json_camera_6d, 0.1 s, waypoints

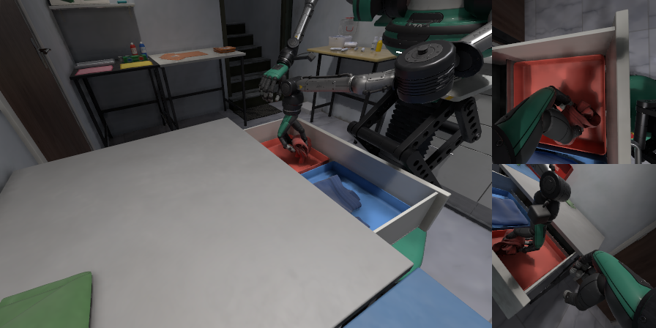R 113 -267 909, -11 90 42, -65 26 -72, 35, tips 15 22 124, 21 72 125, 4 72 125, -13 73 121, -28 75 109. L 199 -67 819, 59 78 22, 68 -34 -65, 17, tips 15 -27 125, 21 -59 126, 4 -58 126, -13 -53 122, -28 -54 109. Base. Camera 487, -5 -82 -57
{"right": {"position": [0.113, -0.267, 0.909], "rotation": [0.755, 0.348, -0.556, -0.647, 0.258, -0.718], "gripper": 0.035, "thumb": [0.015, 0.022, 0.124], "index": [0.021, 0.072, 0.125], "middle": [0.004, 0.072, 0.125], "ring": [-0.013, 0.073, 0.121], "little": [-0.028, 0.075, 0.109]}, "left": {"position": [0.199, -0.067, 0.819], "rotation": [0.433, -0.532, 0.728, 0.679, -0.338, -0.651], "gripper": 0.017, "thumb": [0.015, -0.027, 0.125], "index": [0.021, -0.059, 0.126], "middle": [0.004, -0.058, 0.126], "ring": [-0.013, -0.053, 0.122], "little": [-0.028, -0.054, 0.109]}, "base": [0.000, 0.000, 0.000]}

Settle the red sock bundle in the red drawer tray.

{"right": {"position": [0.113, -0.267, 0.909], "rotation": [0.754, 0.351, -0.556, -0.648, 0.256, -0.717], "gripper": 0.035, "thumb": [0.015, 0.021, 0.124], "index": [0.022, 0.072, 0.125], "middle": [0.004, 0.072, 0.125], "ring": [-0.013, 0.074, 0.122], "little": [-0.028, 0.075, 0.109]}, "left": {"position": [0.199, -0.064, 0.821], "rotation": [0.433, -0.532, 0.728, 0.679, -0.339, -0.651], "gripper": 0.003, "thumb": [0.015, -0.030, 0.124], "index": [0.021, -0.057, 0.125], "middle": [0.004, -0.058, 0.125], "ring": [-0.013, -0.053, 0.122], "little": [-0.028, -0.054, 0.109]}, "base": [0.000, 0.000, 0.000]}
